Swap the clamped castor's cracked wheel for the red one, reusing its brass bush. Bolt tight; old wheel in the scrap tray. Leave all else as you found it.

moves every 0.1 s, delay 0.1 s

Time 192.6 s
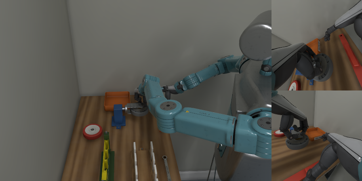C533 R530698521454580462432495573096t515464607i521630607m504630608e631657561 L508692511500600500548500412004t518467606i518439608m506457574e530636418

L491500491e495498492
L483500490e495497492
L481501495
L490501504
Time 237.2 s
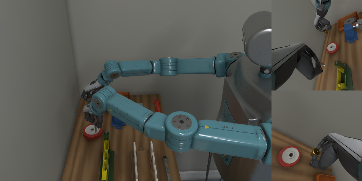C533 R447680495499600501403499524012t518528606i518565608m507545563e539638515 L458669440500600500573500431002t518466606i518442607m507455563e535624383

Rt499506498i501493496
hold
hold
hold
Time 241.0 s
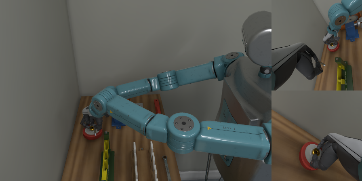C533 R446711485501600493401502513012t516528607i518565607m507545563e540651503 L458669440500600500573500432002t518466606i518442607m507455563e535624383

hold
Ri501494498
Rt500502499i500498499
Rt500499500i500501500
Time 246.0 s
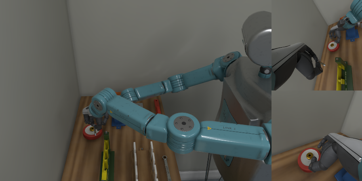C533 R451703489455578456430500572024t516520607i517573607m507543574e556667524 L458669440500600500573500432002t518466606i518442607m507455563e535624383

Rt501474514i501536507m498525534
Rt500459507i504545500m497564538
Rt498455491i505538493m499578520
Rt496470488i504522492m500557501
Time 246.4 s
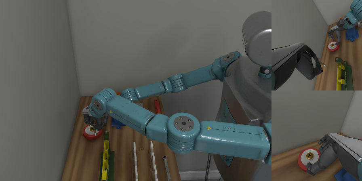C533 R451703489455578456430500571096t517486620i518615613m504585616e556666524 L458669440500600500573500432002t518466606i518442607m507455563e535624383

Rt498486490m501528492
Rt500494494m500511494
Rt501498497
R499504499t501507505i500494505m500494505
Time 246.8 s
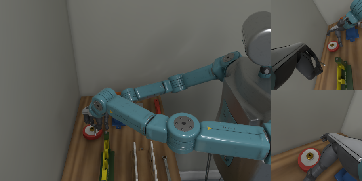C533 R451703489455578456430500571096t515465608i521630607m504629609e556666524 L458669440500600500573500432002t518466606i518442607m507455563e535624383

R497511496t500512510i500488510m500489510
R495516494i500487510m500489510
R494517493t500508506i500494505m500495504
R494514494i500496502m500497501
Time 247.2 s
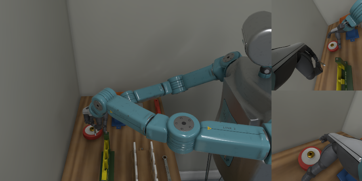C533 R449707487455578456430500571096t515475617i521618617m504619618e555668520 L458669440500600500573500432002t518466606i518442607m507455563e535624383

R496511495t500497497i500497501m500498500
R497508497t500493495i500497502m500498502
R497507498t500499499m500497502
R498505498t500503502
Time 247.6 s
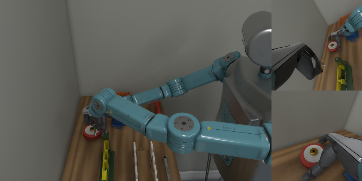C533 R448712485455578456430500571096t515473615i521615619m504617619e554669517 L458669440500600500573500432002t518466606i518442607m507455563e535624383

hold
Rt500504502i500499500
Rt500504501i500496502m500498501
Rt500499499i501500500m500500501
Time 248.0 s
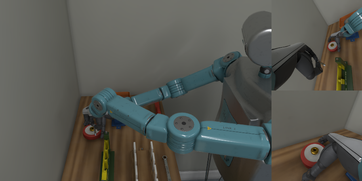C533 R447713485455578456430500571096t515480618i521613620m504614621e554669516 L458669440500600500573500432002t518466606i518442607m507455563e535624383

Rt500505503i500495503m500495503
Rt500509506i500491505m500490505
Ri500488505m500488504
Rt500508503i500487503m500489502
Rt500510502i500497501m500494500
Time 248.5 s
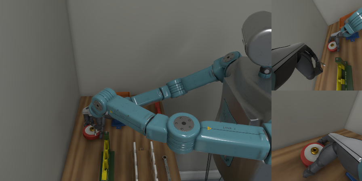C533 R447713485455578456430500572096t515487623i521604625m504604625e554669516 L458669440500600500573500432002t518466606i518442607m507455563e535624383

Rt500505501i500505499m500499500
Rt500507502i500492502m500498500
Rt500516503i500483503m500492501
Rt501525504i499478503m500488501
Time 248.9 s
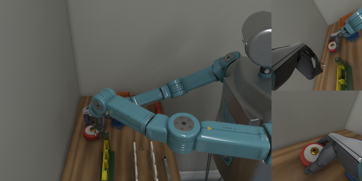C533 R447713485455578456430500572096t515491624i521602625m504602625e554669516 L458669440500600500573500432002t518466606i518442607m507455563e535624383

Rt501526504i499482503m500490501
R500500500t501530504i499480501m500488500
hold
hold
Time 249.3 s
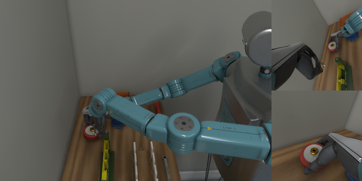C533 R447713485455578456430500572094t516491624i521600625m504600625e554669516 L458669440500600500573500432002t518466606i518442607m507455563e535624383

R500495500
R500490500
R499483500
R500479500
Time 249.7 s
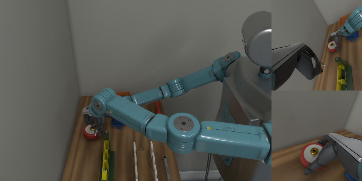C533 R447709485455578456430500572094t515490624i521599625m504600625e554668517 L458669440500600500573500432002t518466606i518442607m507455563e535624383

R500471500
R500464500e496488510
R500460500e494485510
R500462500e495486508
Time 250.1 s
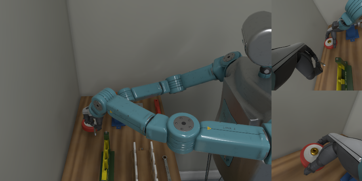C533 R447696485455578456430500572094t515490624i521599625m504600625e552664521 L458669440500600500573500432002t518466606i518442607m507455563e535624383

R500469500e495489505
R500478500e497492503
R500486500e498495502
R500490500
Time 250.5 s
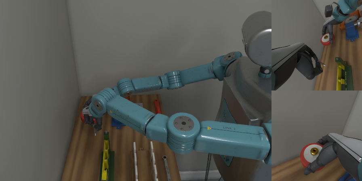C533 R447685485455578456430500572094t515490624i521599625m504600625e550660522 L458669440500600500573500432002t518466606i518442607m507455563e535624383

hold
R500498501
hold
Rt500529504
hold
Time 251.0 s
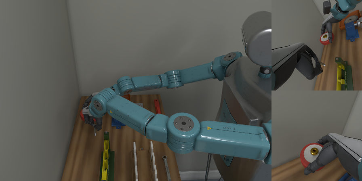C533 R447684485455578456430500571094t515490624i521599625m504600625e550660523 L458669440500600500573500432002t518466606i518442607m507455563e535624383

hold
B500500496
B499500483
B497500466
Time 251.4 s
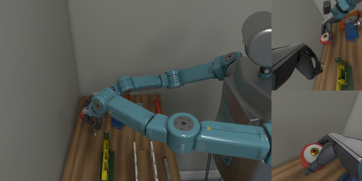C533 R448684487454578456431500572094t514490624i521599625m504600625e552660524 L458669441500600500572500431002t518466606i518442607m507455563e534624385

R501499501 B496501451
B495501441
B495501437
Rt502530504 B495501439
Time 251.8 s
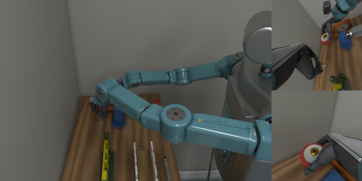C533 R460684513448578464443500582094t514490624i521599625m504600625e571660534 L464669467500600500560500420002t518466606i518442607m507455563e529624401

B496501446
B497500458
B498500475
B499500491
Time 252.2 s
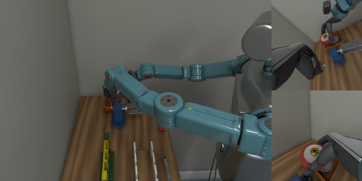C533 R476684537443577472456500590094t514490624i521599625m504600625e587660540 L473669491500600500548500412002t518466606i518442607m507455563e528624413

R500499499500501500500
Rt503529504
hold
hold
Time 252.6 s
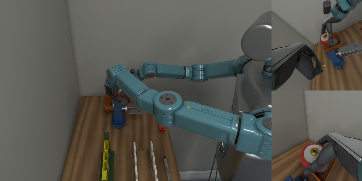C533 R477684537443577473457500590094t515490624i521599625m504599625e587660540 L473669491500600500547500412002t518466606i518442607m507455563e528624413

R510502497500499500500
R521505495500497500500
R532507495500495500500
R539508496500494500500
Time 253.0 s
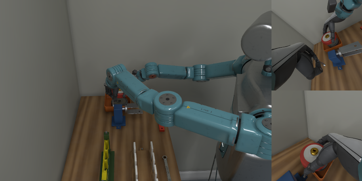C533 R483686536444577471455500589094t515490624i521599625m504599625e594663544 L473669491500600500547500412002t518466606i518442607m507455563e528624413

R542511496500493500500
R541513495500492500500e540502520
R535514493500493500500e534499516
R527514492500494499500
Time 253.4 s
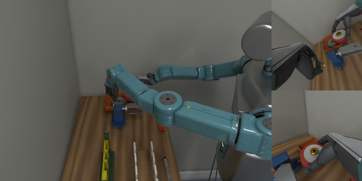C533 R500691534447577466446499584094t515490624i521599625m504599625e610665552 L473669491500600500547500412002t518466606i518442607m507455563e528624413

R517511493499495499500
R509508495499496500500
R504503497
hold
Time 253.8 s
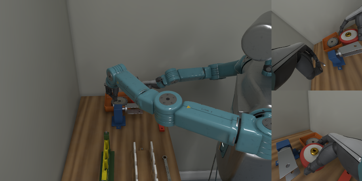C533 R507695531449577462441500581094t515490624i521599625m504599625e615665553 L473669491500600500547500412002t518466606i518442607m507455563e528624413

R500499500
hold
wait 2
R500499495499500500500t500529504i500481502
R499499490498500500500
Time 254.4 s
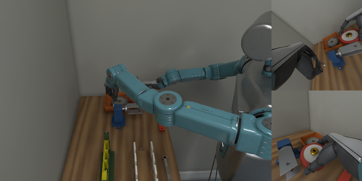C533 R507695530449577462441500581094t515490624i521599625m504599625e615665553 L473669491500600500547500412002t518466606i518442607m507455563e528624413

R499500488498500500500
R499500488
R500500489
R500500491
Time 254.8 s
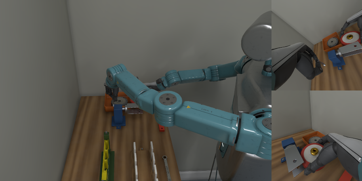C533 R507696525449576460441502580094t514490624i521599625m504599625e614667551 L473669491500600500547500412002t518466606i518442607m507455563e528624413

R500501491
R500501491
R500501491
R500501491
